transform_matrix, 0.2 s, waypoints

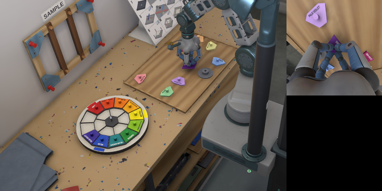R 449 -215 58, 0 0 -100, 30 -95 0, 9, tips 0 -15 156, 14 0 156, 0 13 155, -14 0 156. Base. Camera -376 1017 1388, 48 -50 -72, -80 -58 -13
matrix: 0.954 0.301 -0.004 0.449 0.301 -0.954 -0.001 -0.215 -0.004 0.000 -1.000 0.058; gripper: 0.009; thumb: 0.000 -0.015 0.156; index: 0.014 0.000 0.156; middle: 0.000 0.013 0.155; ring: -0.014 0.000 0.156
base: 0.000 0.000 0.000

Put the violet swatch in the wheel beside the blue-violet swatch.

matrix: 0.951 0.309 -0.004 0.455 0.309 -0.951 -0.001 -0.198 -0.004 0.000 -1.000 0.083; gripper: 0.000; thumb: 0.000 -0.009 0.153; index: 0.004 0.000 0.151; middle: 0.000 0.005 0.151; ring: -0.006 0.000 0.152
